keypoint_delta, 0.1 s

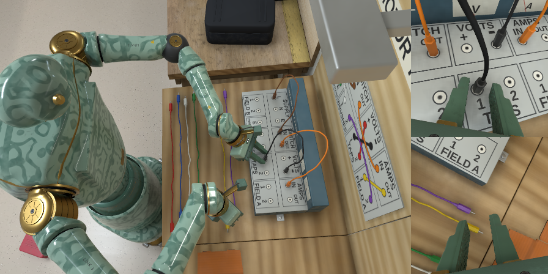R 7 958 164, 35 94 2, 66 -23 -72, 26. L 111 1033 357, 65 71 -25, -36 0 -93, 26. Base. Camera 1109, -7 92 39, 100 8 0

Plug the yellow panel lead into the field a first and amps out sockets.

R503502506489505489493503493 L490485505495504500496504500 B500500500
